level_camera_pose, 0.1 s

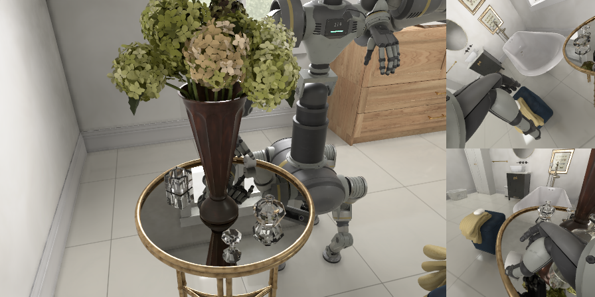R 67 527 927, 60 78 19, 30 0 -95, 38, tips 13 5 105, 13 74 105, 5 37 62, -8 34 56, -18 33 50. L 439 275 973, 0 100 0, -15 0 99, 81, tips 13 10 103, 18 -89 104, 3 -90 105, -11 -90 102, -24 -88 86. Camera 1437, -1 48 87, 100 2 0
R517632482560578519530500405038t500500500i500500500m500500500r500500500l500500500 L610569493500600500485500599081t500500500i500500500m500500500r500500500l500500500

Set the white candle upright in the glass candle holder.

R516633481563575521532500405038l501500500
